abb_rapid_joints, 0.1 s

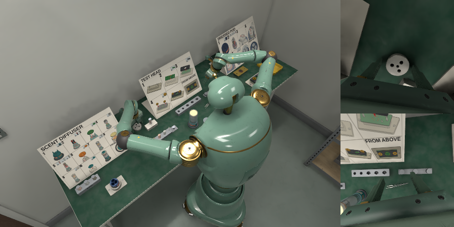R joints 119 66 -98 127 -123 96 23, 463 -263 1025, 34 7 -94, 18 -98 -1, 69. L joints 103 42 -109 83 -111 86 30, 566 272 868, 1 0 -100, 26 -97 1, 80. Torso joints 276. Base. Camera -270 566 2090, 50 -34 -79, -62 -78 -6
T_ROB_R: MoveAbsJ [118.6,66.1,-97.5,127.4,-122.5,95.6,22.7], vmax, fine, tool0;
T_ROB_R: g_MoveTo 69.5;
T_ROB_L: MoveAbsJ [102.9,41.8,-109.1,83.1,-111.1,86.2,30.5], vmax, fine, tool0;
T_ROB_L: g_MoveTo 79.8;
Set_torso [276.1];
Set_base [0.0,0.0,0.0];

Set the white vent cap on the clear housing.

T_ROB_L: MoveAbsJ [102.6,41.7,-109.1,83.0,-111.2,86.0,30.6], vmax, fine, tool0;
